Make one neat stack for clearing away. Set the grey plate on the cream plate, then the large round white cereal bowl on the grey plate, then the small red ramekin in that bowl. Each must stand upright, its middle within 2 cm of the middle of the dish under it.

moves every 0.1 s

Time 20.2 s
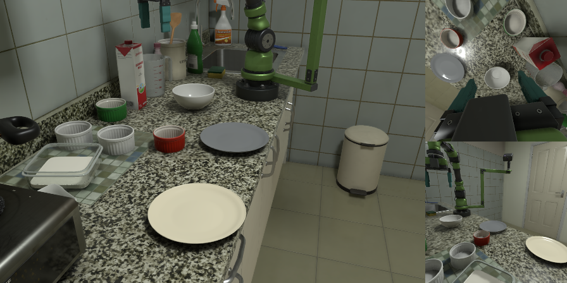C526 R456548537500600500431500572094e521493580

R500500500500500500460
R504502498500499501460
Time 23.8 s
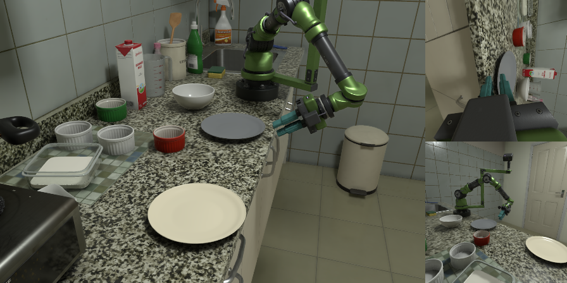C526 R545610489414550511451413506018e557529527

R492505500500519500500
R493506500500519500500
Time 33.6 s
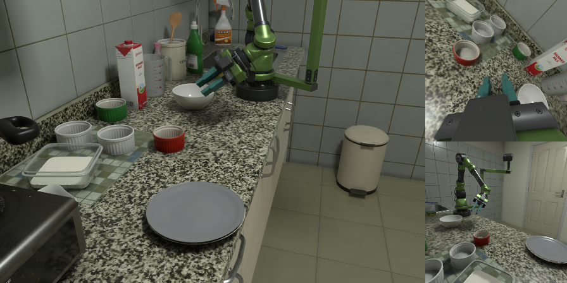C526 R490587513419559493456448573026e528495566

R491498538492517495500
R491500537492516494500
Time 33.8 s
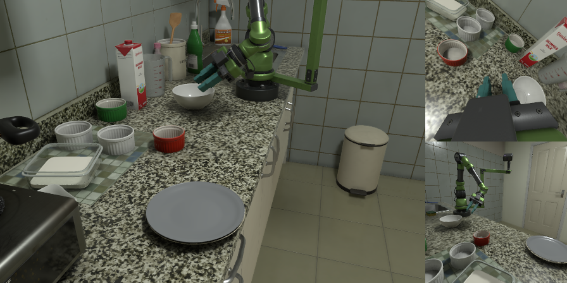C526 R488587521421562499464455581026e529493571

R491501536492516494500
R492504534492516495500
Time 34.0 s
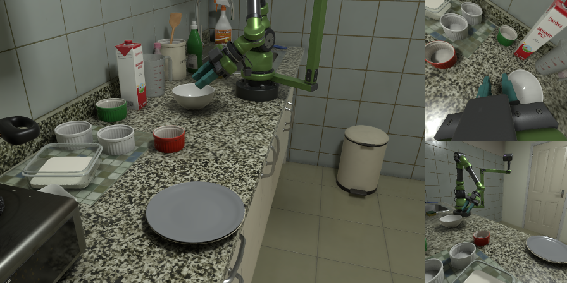C526 R486587529424565505472461588026e531491576

R494509530493515496500
R496513520495512496500
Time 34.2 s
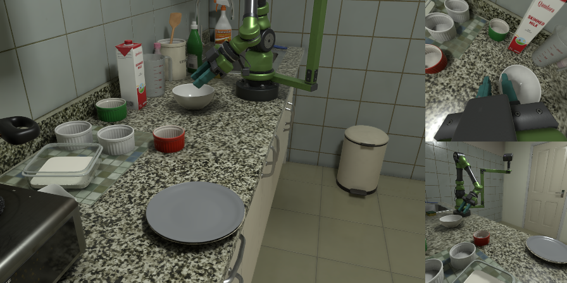C526 R485589535427568509480466592026e532490579

R498514510496508497500
R500510503498504498500
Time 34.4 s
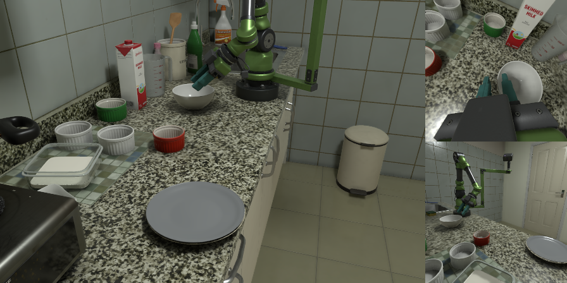C526 R485592536429569511484469594026e531491578

hold
hold
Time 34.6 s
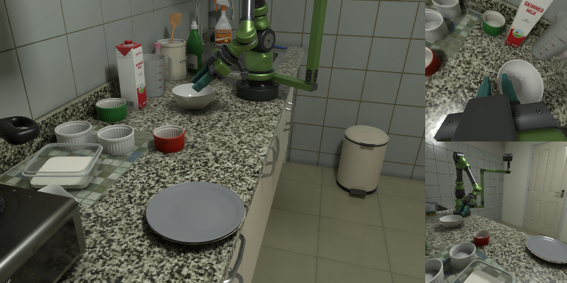C526 R485593536429570511484469594026e530491577

hold
R499506501
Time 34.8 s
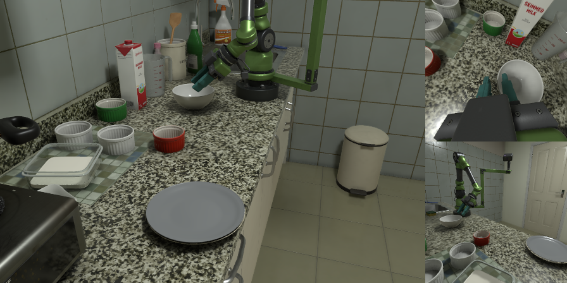C526 R485593536429570511484469594026e530491577

R498514504e487505492
R498520506e483507488
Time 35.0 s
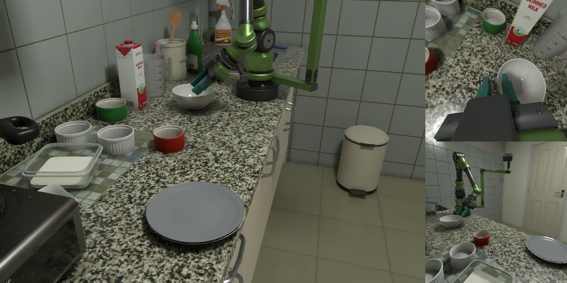C526 R485597537429570511484469594026e528492576

R499521507e483508487
R499518506
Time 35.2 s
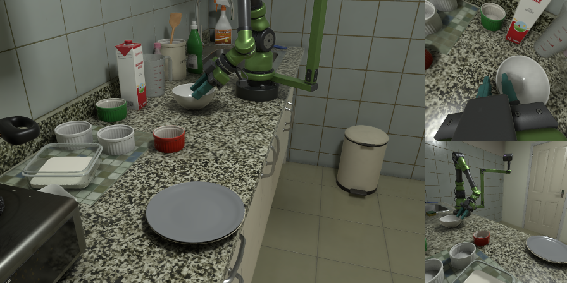C526 R484601539429570511484469594026e524494573

R500514504
R500508502
